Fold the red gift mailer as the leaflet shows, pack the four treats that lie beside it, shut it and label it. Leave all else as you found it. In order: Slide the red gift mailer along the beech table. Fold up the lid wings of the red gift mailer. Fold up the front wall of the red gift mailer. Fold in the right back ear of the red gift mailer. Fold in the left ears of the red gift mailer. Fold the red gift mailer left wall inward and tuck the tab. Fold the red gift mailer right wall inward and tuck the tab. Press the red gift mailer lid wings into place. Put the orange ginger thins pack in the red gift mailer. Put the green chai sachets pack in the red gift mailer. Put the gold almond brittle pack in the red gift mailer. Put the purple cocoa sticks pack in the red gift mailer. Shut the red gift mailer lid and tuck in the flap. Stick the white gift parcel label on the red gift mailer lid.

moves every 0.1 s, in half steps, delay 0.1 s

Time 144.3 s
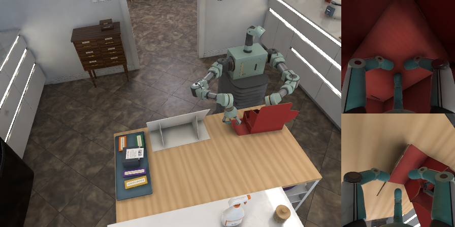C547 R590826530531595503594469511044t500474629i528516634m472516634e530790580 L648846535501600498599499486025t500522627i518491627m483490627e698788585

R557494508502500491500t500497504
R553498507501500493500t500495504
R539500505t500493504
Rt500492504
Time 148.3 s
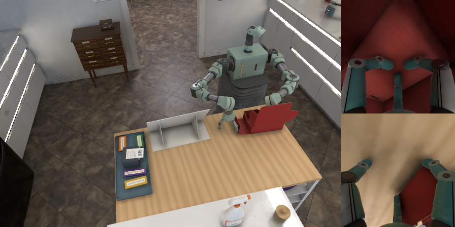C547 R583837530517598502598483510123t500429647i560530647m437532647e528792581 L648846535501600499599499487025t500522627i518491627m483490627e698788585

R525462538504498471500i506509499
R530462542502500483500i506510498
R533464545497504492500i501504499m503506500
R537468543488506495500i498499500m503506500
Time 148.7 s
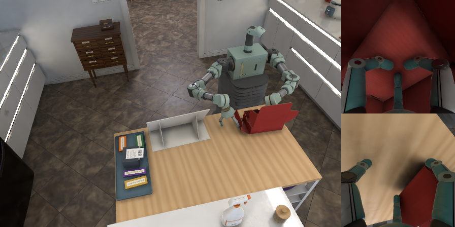C547 R587832536534594503593466510127t500429647i564537646m437532647e523794585 L648846535501600499599499486025t500522627i518491627m483490627e698788585

R536478537483510495500i497497501m503507500
R532486531478514494500
R531494525478518494500
R528498522477520493500i499499500
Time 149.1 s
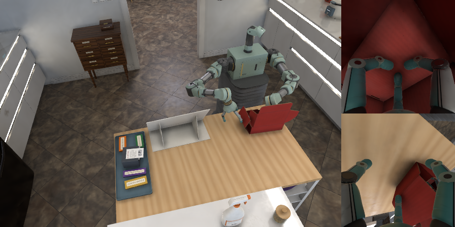C547 R592827542537593493593464507126t500429647i562536647m439536647e520795588 L648846535501600499599499486025t500522627i518491627m483490627e698788585

R532502518476518494500
R535506515474518496500
R538508515477524496500m502502500
R538506515483528495500m502501500
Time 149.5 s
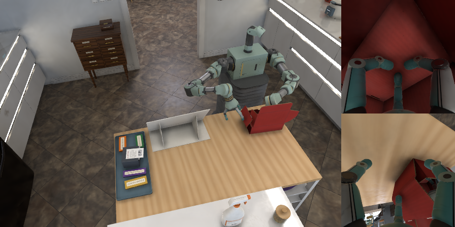C547 R597828544538589476592462502126t500429647i561535647m439537647e518798591 L648846535501600499599499486025t500522627i518491627m483490627e698788585

R534502504491522495500
R530498487500512494500m503501500
R525496472502502494500
R520498465505496494500m502502500
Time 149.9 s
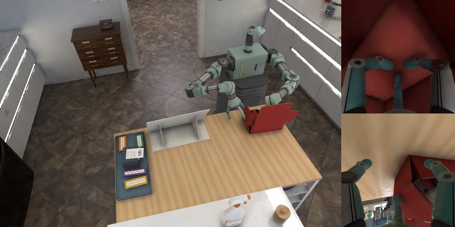C547 R602828545536586464591459492125t500429647i561535647m439536646e519800589 L648846535501600498599499486025t500522627i518491627m483490627e698788585

R514500472
hold
Rm500503500
R503500497
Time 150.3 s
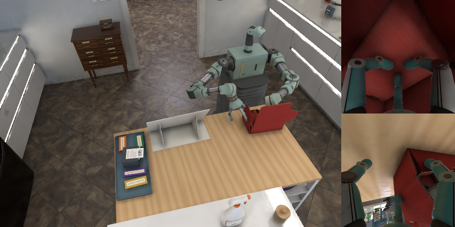C547 R605828541539586466589456492125t500429647i562535646m440535646e522801587 L648846535501600499599499486025t500522627i518491627m483490627e698788585

Ri498500500
Rm499503500
R504498498500496500500t500508500i499501500m508496500
R507498498499494501500t500512500m510494500
R511496499497492500500m511494500
R514496502497490500500t500507499m512495500
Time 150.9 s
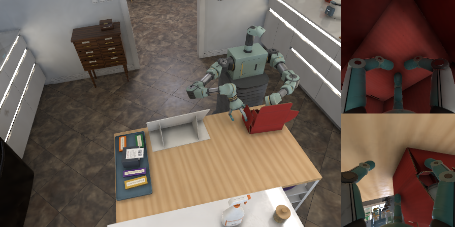C547 R605827541540585466589456494115t500438647i563535646m444530646e522801587 L648846535501600499599499486025t500522627i518491627m483490627e698788585

R517496505496490499500t500504500m513496501
R519496506496490499500t500503500m513496501
R519496506496492502500t500504500m512497499
R519494506496492504500t500505500m512497495
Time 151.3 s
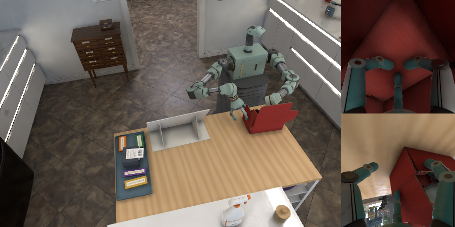C547 R607827541542584466589455499103t500444647i562536646m454522647e522801587 L648846535501600499599499486025t500522627i518491627m483490627e698788585

R520492507496492507500t500505500m512497492
R520492507496492510500t500505500m509500494
R522490509495492512500t500505500m508501494
R525492508494492513500t500505500m507503495
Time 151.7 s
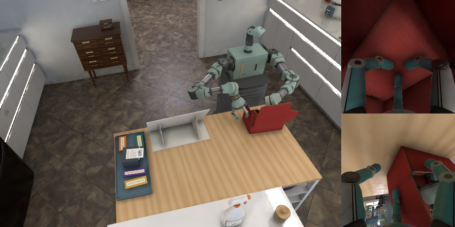C547 R610826542540585465591458503090t500450647i562536646m464513639e524800585 L648846535501600499599499486025t500522627i518491627m483490627e698788585

R529492510494490513500t500509496
R530492511494488513500t500511491
R533492511495486514500t500511490
R535492512494486516500t500505494
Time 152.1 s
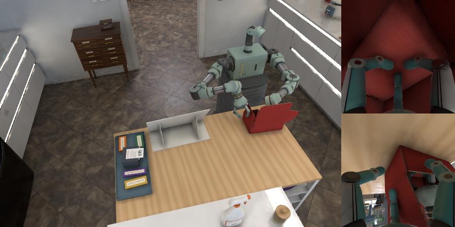C547 R612825543536586464593464507081t500461641i562536646m465505633e528798581 L648846535501600499599499487025t500522627i518491627m483490627e699788585

R536494510497484519500t500503497
R537498509500482518500t500501499
R533504505506484521500t500500499
R523508501513488519500
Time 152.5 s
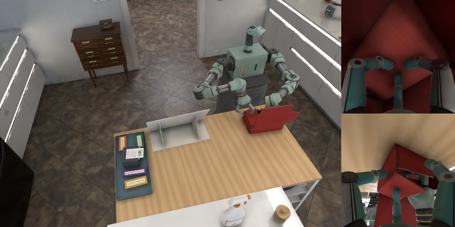C547 R618824545531588464595473515076t500466636i562536646m470514634e534794577 L648846535500600498599499486025t500522627i518491627m483490627e698788585

R514510502517494520500
R507512501521500521500t500503503i490494502m506498498
R504512501521502521500t500511501i474485502m516492492
R503512503521504524500t500521496i460476497m524487485
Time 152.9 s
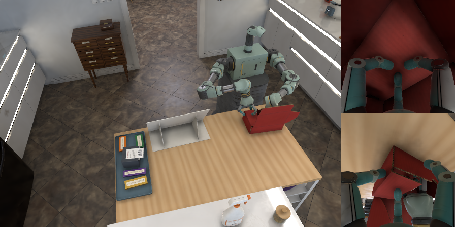C547 R619825545521594474597482516073t500464637i557533647m473515633e540790573 L648846535501600499599499486025t500522627i518491627m483490627e698788585

R502514504519504524500t500523492i463478494m521488486
R503518505516504525500t500521491i471483490m517490490
R503516505511504521500t500519488i479487493m506496500
R504512504507504514500t500515486i488491496m499501506
